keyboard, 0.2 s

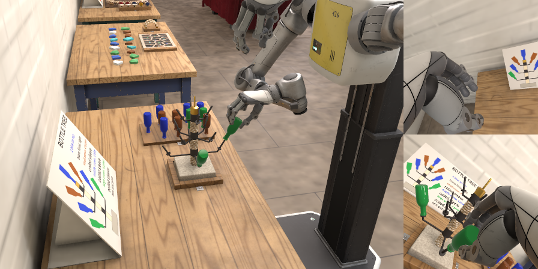R 131 621 1224, -52 85 -9, -83 -53 -18, 26, tips 15 28 134, 25 70 135, 7 70 135, -11 47 60. L 113 232 831, -11 99 14, 79 0 62, 39, tips 14 -23 134, 26 -78 136, 7 -78 136, -11 -43 71. Base. Camera 1577, 1 48 88, 100 -1 0

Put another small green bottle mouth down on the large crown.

R> a8 f15 s2 x15
